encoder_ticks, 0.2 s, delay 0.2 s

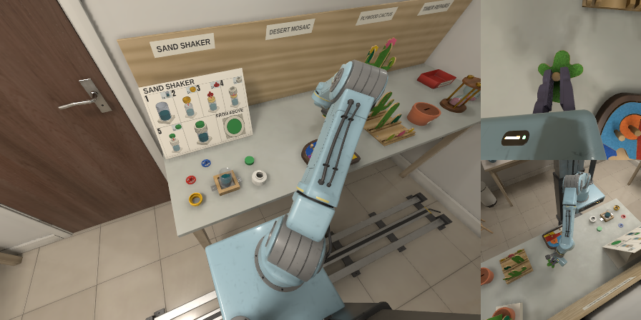R joints 49 52 12 81 -86 40 -102, 526 -537 75, 10 -67 -74, -96 -26 11, 12. Torso joints 469. Base. Camera 9 157 649, 57 -22 -79, -37 -93 0
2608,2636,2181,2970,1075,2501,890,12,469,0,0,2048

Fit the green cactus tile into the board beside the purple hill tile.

2645,2572,2191,3098,1025,2377,837,9,469,0,0,2048
